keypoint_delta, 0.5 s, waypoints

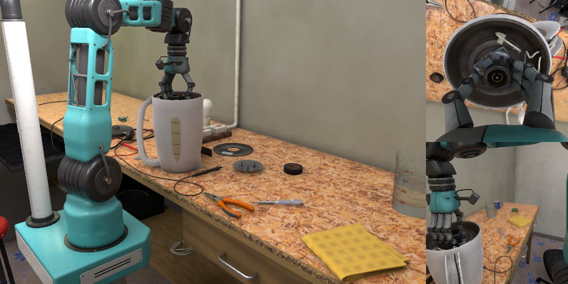R -110 229 1185, -1 100 -1, -87 0 49, 56, tips 0 -39 122, 19 33 123, 0 33 123, -19 33 123. Camera 467, 0 31 95, 100 0 0

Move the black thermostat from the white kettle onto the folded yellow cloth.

R499500500490500507514501493t500508500i500491500m500495500r500491500
